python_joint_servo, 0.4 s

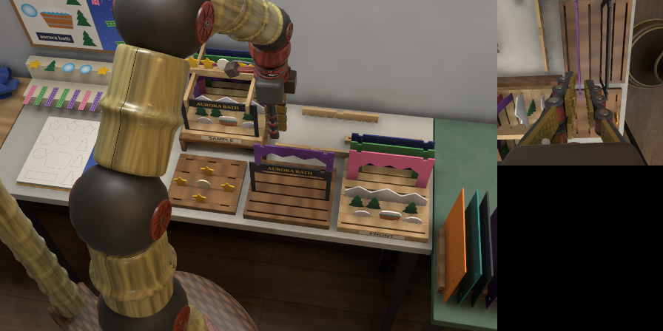R joints -23 10 29 98 -1 42 80, 519 201 198, 1 -1 -100, -83 -56 0, 12. Torso joints 252. Base. Camera -62 -368 1172, 39 45 -81, 70 -71 -6
arm.servo_j([-0.396, 0.170, 0.507, 1.715, -0.022, 0.739, 1.394])
arm.gripper.move(0.012)
torso.move(0.252)
base.move(0.000, 0.000, 0.000)

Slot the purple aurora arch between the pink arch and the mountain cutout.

arm.servo_j([-0.415, 0.205, 0.539, 1.713, -0.008, 0.674, 1.404])
